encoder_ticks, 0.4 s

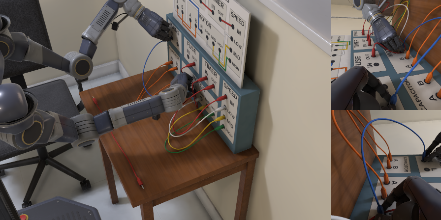R joints -33 47 46 61 26 -62 -122, 685 12 76, 75 12 -65, 0 98 18, 0, tips 19 36 125, 17 58 125, 7 45 63, -10 43 56, -22 42 51. L joints 3 57 21 66 34 -93 -118, 682 213 200, 74 -3 -67, 3 100 0, 0, tips 18 -36 124, 18 -55 125, 6 -45 63, -10 -43 56, -22 -42 51. Torso joints 526. Base. Camera 137 -1064 1120, 27 67 -69, 91 -41 -3
1672,2581,2573,2739,2345,1346,659,0,19,36,125,17,58,125,7,45,63,-10,43,56,-22,42,51,2083,2691,2291,2803,2430,994,707,0,18,-36,124,18,-55,125,6,-45,63,-10,-43,56,-22,-42,51,526,0,0,2048

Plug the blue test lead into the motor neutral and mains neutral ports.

1644,2557,2593,2785,2351,1337,655,8,15,30,125,15,64,125,6,44,73,-10,40,65,-21,40,58,2071,2649,2297,2869,2433,997,719,5,18,-32,124,19,-59,126,6,-45,64,-10,-43,57,-21,-42,51,527,0,0,2048
